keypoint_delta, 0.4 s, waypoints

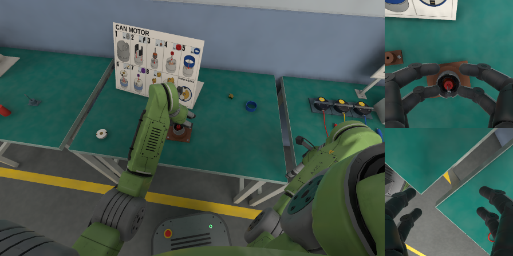R 402 636 217, 3 100 5, 75 -6 66, 95, tips 18 -57 147, 18 54 147, -18 54 147, -18 -54 147. L -52 605 415, 11 93 35, 95 0 -31, 25, tips 19 21 130, 18 -20 130, -18 -20 130, -18 21 130. Base. Camera 685, 0 85 53, 100 0 0

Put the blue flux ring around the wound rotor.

R494498506526501522486498487t500512500i500483500m500483500r500517500 L500495500523499494478499508t500512502i500488500m500488500r500511500 B500500500
